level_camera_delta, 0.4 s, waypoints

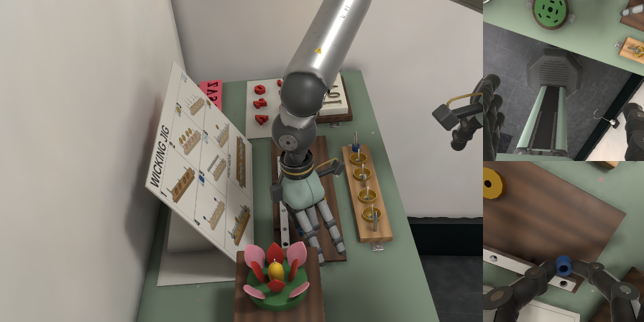R 31 748 689, 1 100 -3, 48 -3 -88, 13, tips 0 -16 145, 23 96 135, 0 15 146, -23 95 135. L 268 465 494, 0 100 0, -22 0 98, 126, tips 0 76 145, 23 -74 147, 0 -74 147, -23 -74 147. Base. Camera 800, -8 63 77, 99 12 0

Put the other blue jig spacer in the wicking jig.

R500495500500500500487t500508497i500493505m500487495r500488507 L500500500 B500500500
